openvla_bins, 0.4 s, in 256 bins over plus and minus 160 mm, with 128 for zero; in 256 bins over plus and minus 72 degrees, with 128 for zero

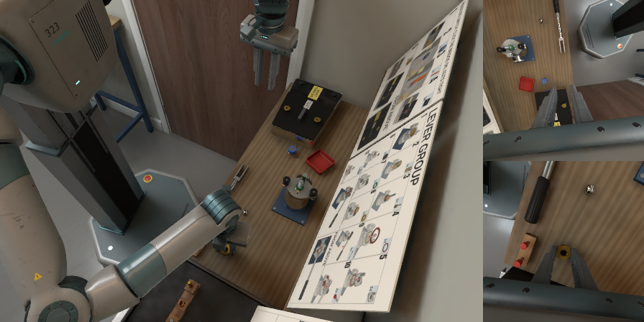R -46 251 899, 0 56 83, 97 20 -13, 32. L 64 -214 851, 0 56 83, -88 -39 27, 28. Base. Camera 903, 0 -56 -83

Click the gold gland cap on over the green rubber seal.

168 71 116 128 132 134 1 128 128 128 128 128 128 55 128 128 128
